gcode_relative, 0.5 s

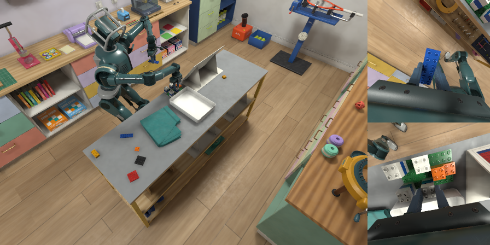R 521 4 870, 2 -1 -100, 63 77 0, 30. L 296 216 973, 0 0 -100, -24 -97 0, 31. Base. Camera 677 -1327 2114, -4 60 -80, 100 7 1

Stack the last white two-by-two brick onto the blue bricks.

T1 G91 G1 X0.1 Y0.2 Z-12.5 A0.0 B0.0 C0.0 S21.5
T2 G91 G1 X0.0 Y0.0 Z0.0 A0.0 B0.0 C0.0 S22.4
